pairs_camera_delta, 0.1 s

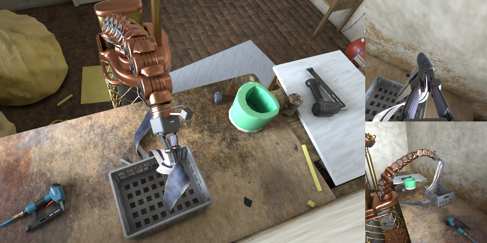R -20 111 667, 26 97 0, -67 18 -72, 2. Camera 1236, 4 -50 -87

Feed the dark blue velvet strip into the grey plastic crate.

position x=+2 y=+32 z=+41 rotation rx=+4.5 ry=-1.2 rz=+0.9 grip=-2
